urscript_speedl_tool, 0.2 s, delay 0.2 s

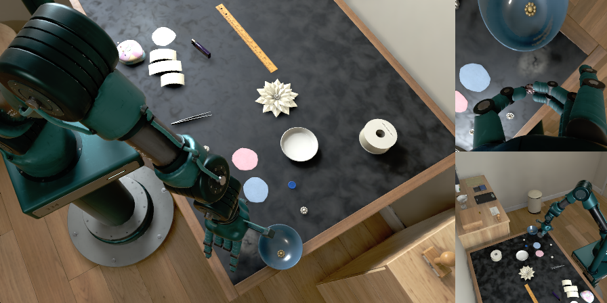R 19 919 177, 14 99 -6, -41 0 -91, 10, tips 0 -18 129, 35 85 142, 12 11 131, -12 10 131, -35 80 144. Camera 962, 0 92 38, 100 0 0

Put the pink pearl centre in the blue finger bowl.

speedl(in_tool([0.142, 0.023, -0.031, 0.00, 0.59, -0.34]), a=5)
rq_move(255)
set_thumb([0.000, 0.000, 0.000])
set_index([0.000, -0.010, 0.006])
set_middle([0.000, 0.000, 0.000])
set_ring([0.000, 0.000, 0.000])
set_little([0.000, 0.000, 0.000])
